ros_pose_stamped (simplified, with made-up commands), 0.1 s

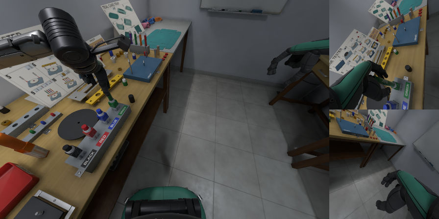R 492 -423 201, 0 0 -100, 98 20 0, 47, tips 15 16 125, 24 77 125, 6 78 125, -9 41 66, -21 39 60. L 485 202 158, -3 3 -100, -90 -44 1, 26, tips 14 -26 125, 24 -67 125, 6 -67 125, -10 -41 64, -21 -39 58. Base. Camera 168 -2 427, 63 -2 -78, -3 -100 1
right_pose: {position: {x: 0.4915, y: -0.4226, z: 0.2005}, orientation: {x: -0.632, y: -0.775, z: 0.000, w: 0.002}}
right_gripper: {position: 0.0469}
right_thumb: {thumb_x: 0.0147, thumb_y: 0.0157, thumb_z: 0.1247}
right_index: {index_x: 0.0242, index_y: 0.0773, index_z: 0.1254}
right_middle: {middle_x: 0.0064, middle_y: 0.0778, middle_z: 0.1255}
right_ring: {ring_x: -0.0094, ring_y: 0.0406, ring_z: 0.0664}
right_little: {little_x: -0.0212, little_y: 0.0388, little_z: 0.0597}
left_pose: {position: {x: 0.4847, y: 0.2015, z: 0.1582}, orientation: {x: -0.849, y: 0.529, z: 0.020, w: 0.005}}
left_gripper: {position: 0.0261}
left_thumb: {thumb_x: 0.0144, thumb_y: -0.0259, thumb_z: 0.1246}
left_index: {index_x: 0.0237, index_y: -0.0667, index_z: 0.1254}
left_middle: {middle_x: 0.0059, middle_y: -0.0674, middle_z: 0.1250}
left_ring: {ring_x: -0.0098, ring_y: -0.0409, ring_z: 0.0639}
left_little: {little_x: -0.0215, little_y: -0.0390, little_z: 0.0579}
base: {forward: 0.0000, left: 0.0000, turn_left: 0.000}

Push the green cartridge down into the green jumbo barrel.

right_pose: {position: {x: 0.4915, y: -0.4226, z: 0.2004}, orientation: {x: -0.632, y: -0.775, z: 0.000, w: 0.002}}
right_gripper: {position: 0.0467}
right_thumb: {thumb_x: 0.0148, thumb_y: 0.0153, thumb_z: 0.1248}
right_index: {index_x: 0.0243, index_y: 0.0773, index_z: 0.1254}
right_middle: {middle_x: 0.0064, middle_y: 0.0772, middle_z: 0.1254}
right_ring: {ring_x: -0.0095, ring_y: 0.0406, ring_z: 0.0665}
right_little: {little_x: -0.0210, little_y: 0.0388, little_z: 0.0598}
left_pose: {position: {x: 0.4842, y: 0.2024, z: 0.1905}, orientation: {x: -0.849, y: 0.529, z: 0.014, w: 0.003}}
left_gripper: {position: 0.0266}
left_thumb: {thumb_x: 0.0146, thumb_y: -0.0258, thumb_z: 0.1241}
left_index: {index_x: 0.0236, index_y: -0.0671, index_z: 0.1249}
left_middle: {middle_x: 0.0059, middle_y: -0.0680, middle_z: 0.1249}
left_ring: {ring_x: -0.0098, ring_y: -0.0408, ring_z: 0.0657}
left_little: {little_x: -0.0213, little_y: -0.0391, little_z: 0.0588}
